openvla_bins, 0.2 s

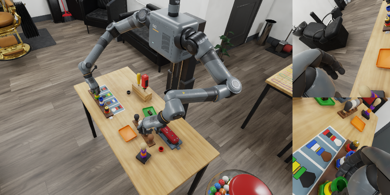R -399 -45 1453, -8 66 75, 61 62 -49, 24, tips 17 25 123, 25 66 124, 6 66 124, -13 40 63. L 19 173 941, -2 72 69, 100 8 -6, 58, tips 17 -10 124, 27 -84 125, 6 -85 125, -13 -40 66. Base. Camera 1064, 1 -72 -69

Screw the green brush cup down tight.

128 128 128 128 184 181 23 130 136 121 127 123 125 128 124 125 128 128 127 128 128 128 128 128 128 155 128 128 128 128 128 128 128 128 128 128 128 128 128 128 128
